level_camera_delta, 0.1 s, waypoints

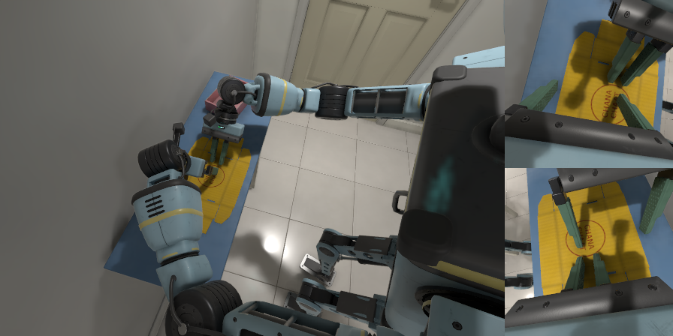R -66 618 405, -18 80 -57, -96 -1 29, 18. L -126 617 377, 18 87 47, 96 -5 -28, 109. Base. Camera 635, 6 85 52, 100 -7 0

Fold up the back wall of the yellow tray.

R501510499500501499500 L499507500500501499501 B499500500
